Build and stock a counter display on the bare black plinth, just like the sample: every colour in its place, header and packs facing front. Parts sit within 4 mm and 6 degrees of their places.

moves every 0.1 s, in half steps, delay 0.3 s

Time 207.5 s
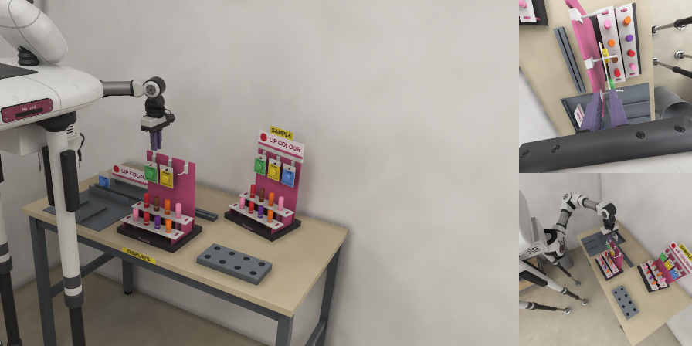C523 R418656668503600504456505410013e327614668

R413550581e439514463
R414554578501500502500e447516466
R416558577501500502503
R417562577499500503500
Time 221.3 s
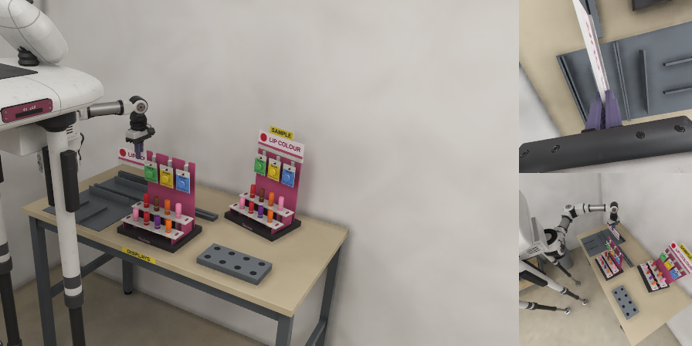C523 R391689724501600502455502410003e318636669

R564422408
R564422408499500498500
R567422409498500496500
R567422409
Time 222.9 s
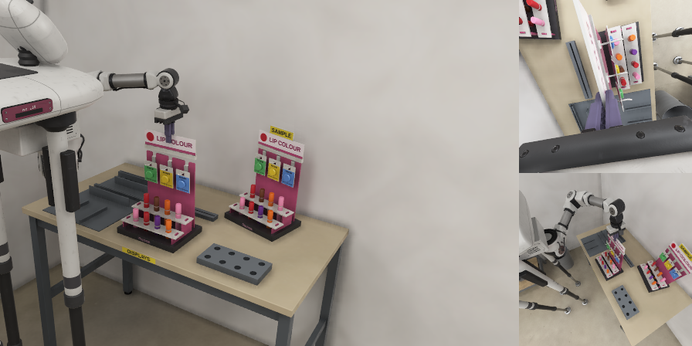C523 R432648666504600502456504410003e341607670

R500500500
R502504499
R503510501
R503514501
R501516502
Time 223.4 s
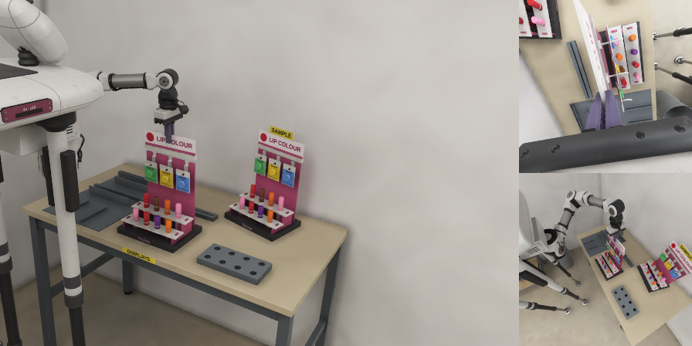C523 R432648666504600503456505410003e341607670

R500516500
R500514500
R502514499501500502500
R502512499502500504500
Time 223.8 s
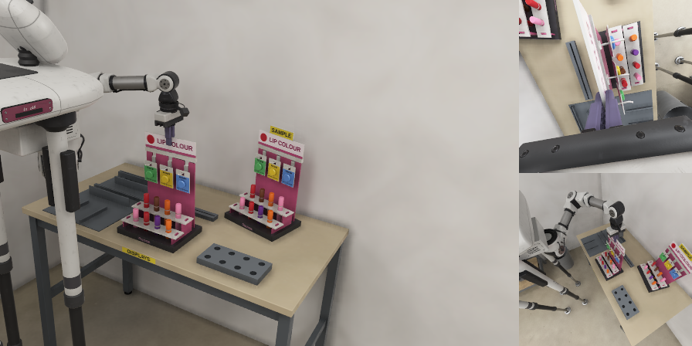C523 R432651666504600503456505411003e341608671

R502508499502500504500
hold
hold
R506502513496500500500
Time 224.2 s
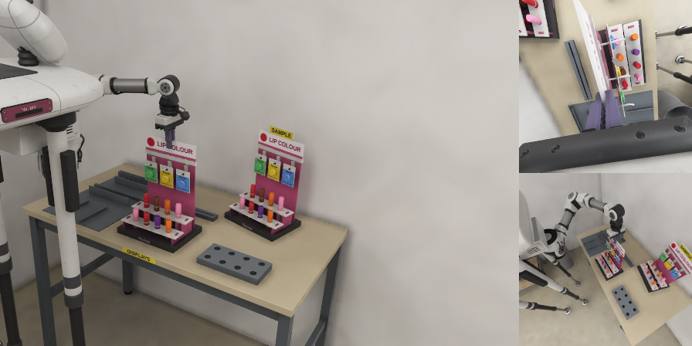C523 R433654666503600504456505411003e342609671

R512502523491500504500
R514502529489500505500
R512502525490500503500
R508502516
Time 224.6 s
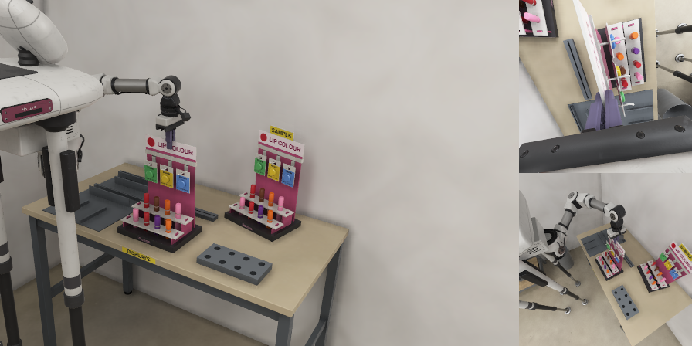C523 R433654666502600503456504411003e343609671

hold
hold
hold
R497502495501500497500
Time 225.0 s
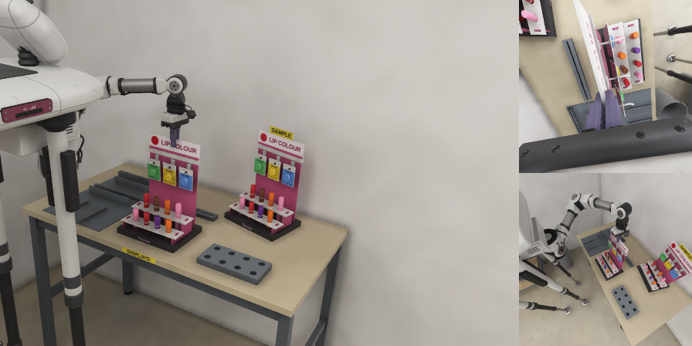C523 R435654671498600497456496411003e347610673

R494502487503500496500
R493502486504500496500
R493502486505500497500
hold
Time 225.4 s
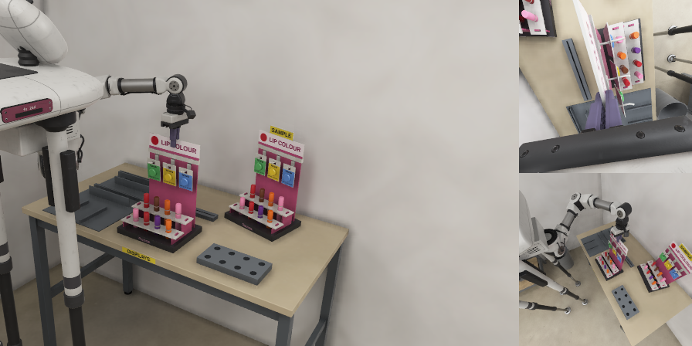C523 R435654671499600498456497410003e347610673

R498502496
hold
hold
R500502500499500498519
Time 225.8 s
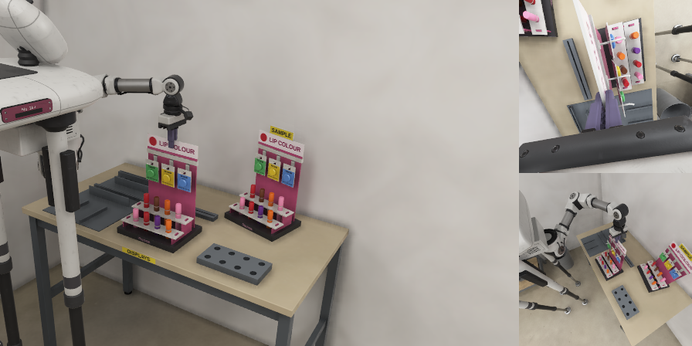C523 R434654668500600501456501410003e344609672

hold
hold
R499502498500500500500
hold
hold
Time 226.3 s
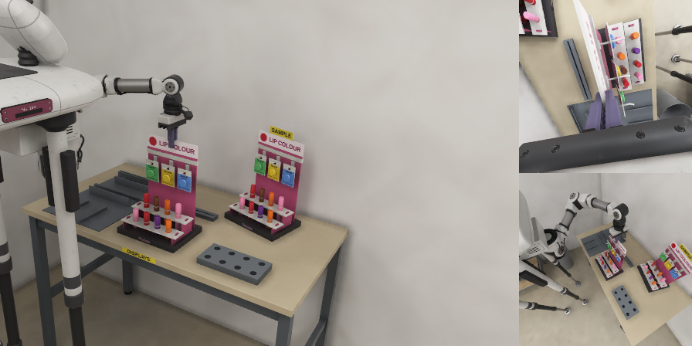C523 R434654668501600501456501410003e344609672

R500488500
R502470499
R502450499
R498440496
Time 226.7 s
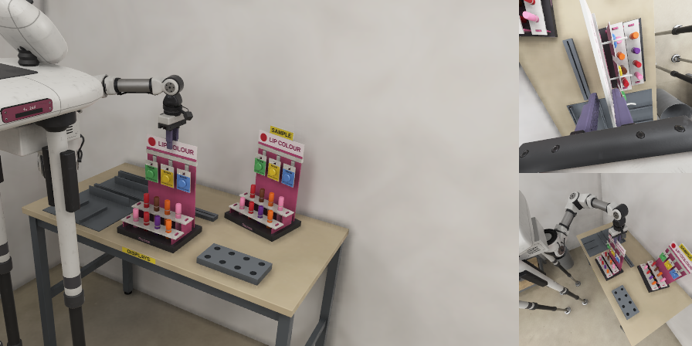C523 R434654668500600501456501410022e344609672

R492446484500500500520
R481458462
R472468443500500500540
R463468429500500500540
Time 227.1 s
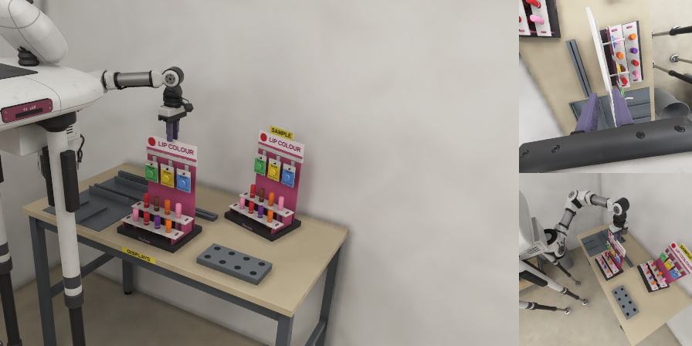C523 R434645668501600501456501410022e345606670

R464472433500500500540
R473480446498500501532
R483488466
hold
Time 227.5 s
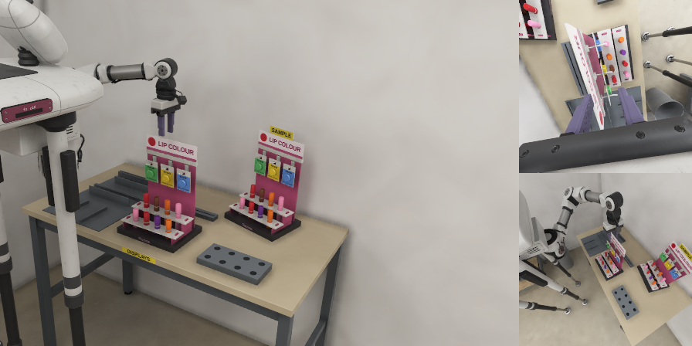C523 R428637657501600501456501410048e341601667

hold
R500500500
hold
R505506511500500500484
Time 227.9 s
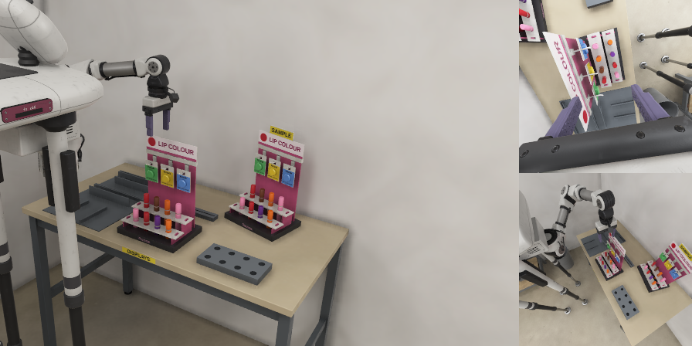C523 R424634649501600501456501410080e338599665

R515516530
R526528552502500499460
R533536566
R531536567502500499463
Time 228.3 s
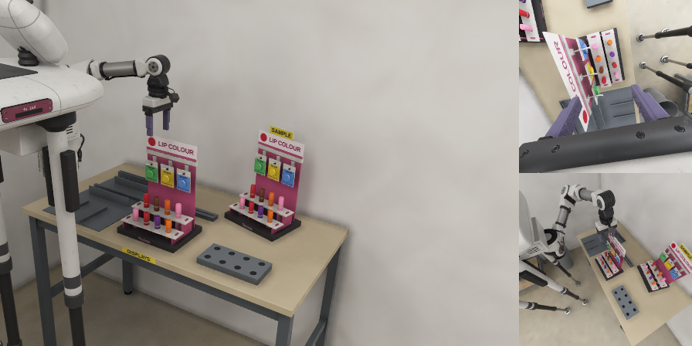C523 R425634650501600500456501410080e338599665

R526530556
R517520539
hold
R502502504
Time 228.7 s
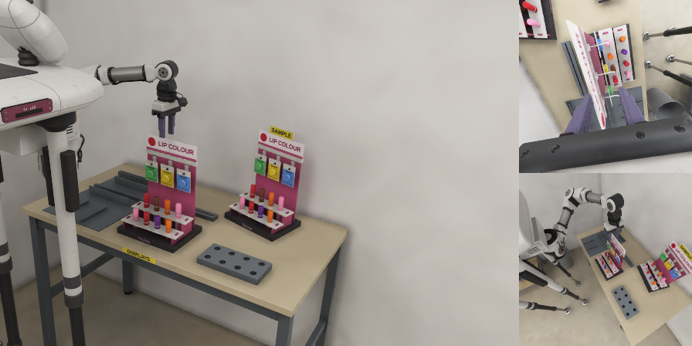C523 R431641662501600501456501410034e342603669

hold
hold
R500514500
R500526500
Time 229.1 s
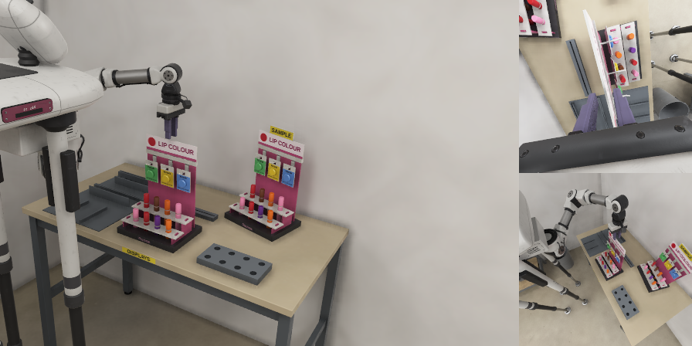C523 R433644667501600501456502410026e344605670

R500534500
R500534500
R502534499
R500530500502502499500
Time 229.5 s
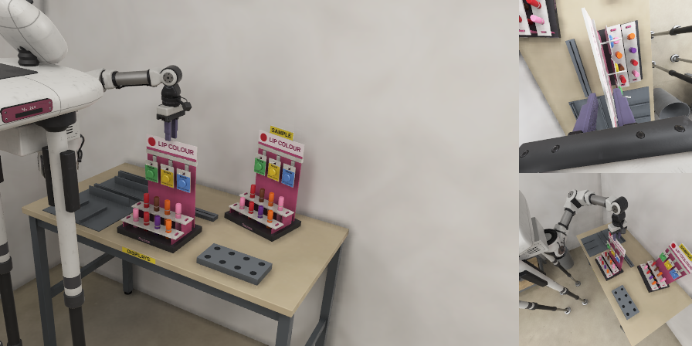C523 R433646667501600501456502410026e344606670

R500518500
R500506500500500500500
hold
R500500500500500500474
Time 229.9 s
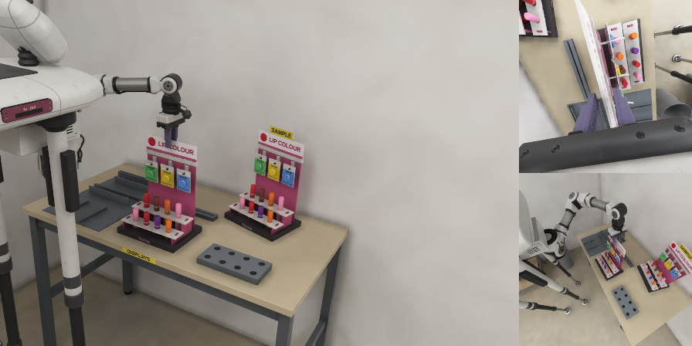C523 R433653667501600502455502411026e343609672

hold
hold
hold
hold
hold
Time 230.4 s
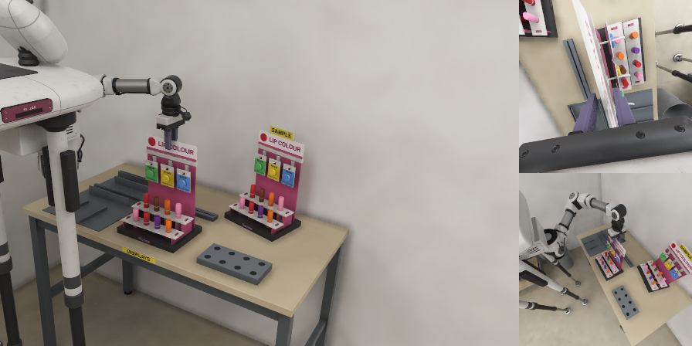C523 R433654667501600502455503411026e343610672

hold
hold
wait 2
R504500509496500502500
R509500518493500504500
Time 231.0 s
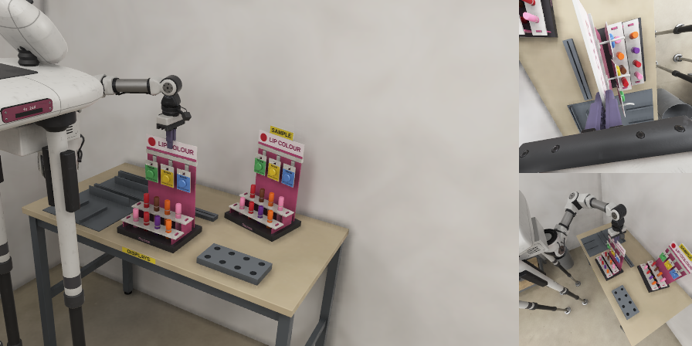C523 R433654667501600502455503411003e343610672

R511502522493500504500
R510502520495500503500
R505500511496500502500
hold
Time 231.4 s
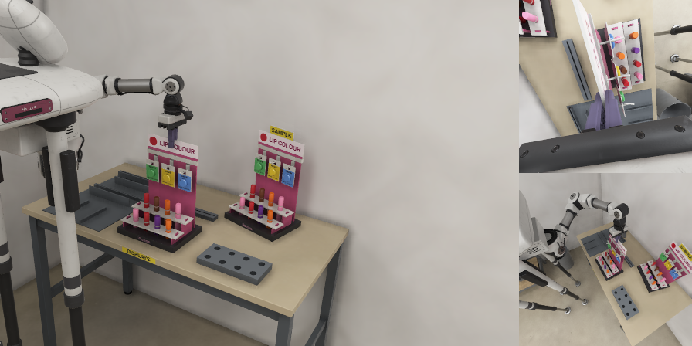C523 R434654670500600499455499411003e344610672

R501500502
hold
hold
R497500495502500499500
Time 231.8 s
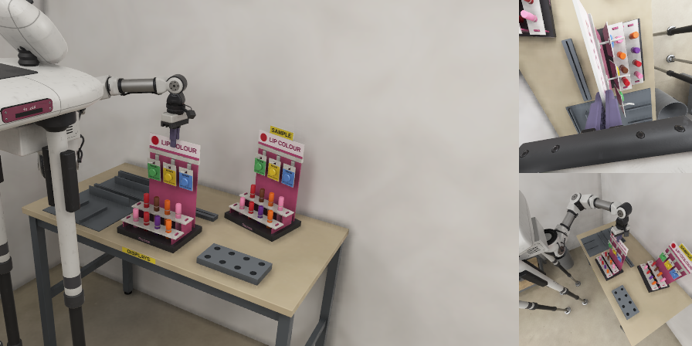C523 R435654671499600496455496411003e347611673

R494500487505500497500
R492500484507500496500
R493500486
R496500491502500499500
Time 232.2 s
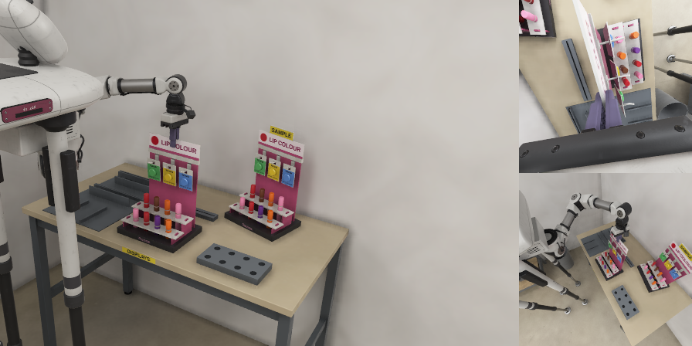C523 R435654671499600497455497411003e346611673

hold
hold
hold
R500500500500500500519
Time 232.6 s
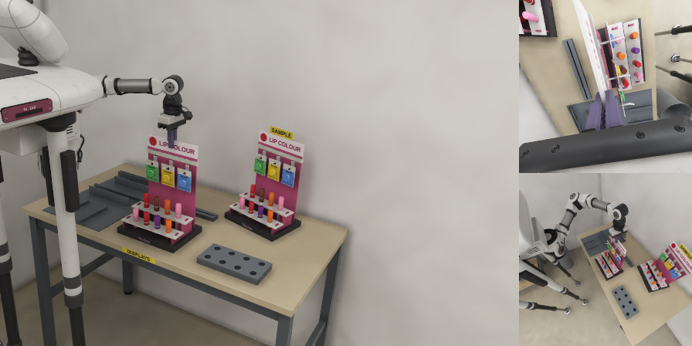C523 R434654668501600501455501410003e344610672

hold
hold
hold
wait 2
R500488500
